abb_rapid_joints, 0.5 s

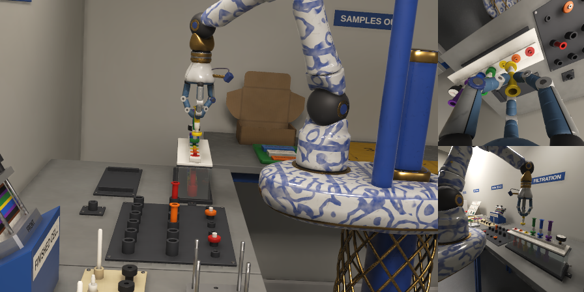R joints -37 18 -70 115 20 61 -75, 403 -144 235, -1 0 -100, 84 54 -1, 8, tips 0 -10 144, 11 6 145, -11 7 145. Torso joints 568. Base. Camera 450 1569 512, -7 -98 -21, -100 5 7
MoveAbsJ [-37.4,18.5,-70.0,115.0,19.8,60.6,-74.6], vmax, fine, tool0;
g_MoveTo 7.9;
Set_thumb [0.0,-10.2,144.2];
Set_index [11.3,6.5,145.2];
Set_middle [-10.5,7.1,145.1];
Set_torso [568.1];
Set_base [0.0,0.0,0.0];

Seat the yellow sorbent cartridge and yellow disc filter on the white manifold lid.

MoveAbsJ [-29.6,23.9,-67.4,114.3,25.3,58.7,-79.8], vmax, fine, tool0;
g_MoveTo 43.6;
Set_thumb [0.0,22.2,118.8];
Set_index [-29.1,-17.2,102.2];
Set_middle [28.9,-17.5,103.0];
Set_base [-0.1,0.1,0.0];
